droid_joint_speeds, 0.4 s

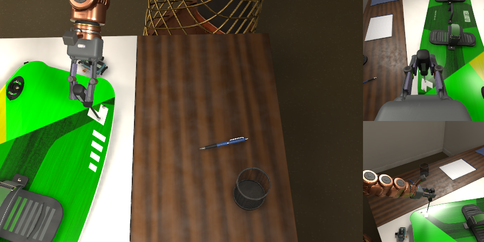R joints -33 12 16 21 67 2 80, 755 307 226, 68 51 -53, 59 -81 -2, 26. Torso joints 521. Camera 954 838 1082, -32 -33 -89, -69 72 -1

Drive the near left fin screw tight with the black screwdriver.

[0.31, 0.10, -0.10, -0.13, -0.49, 0.39, 0.26, 0.99, 0.000]
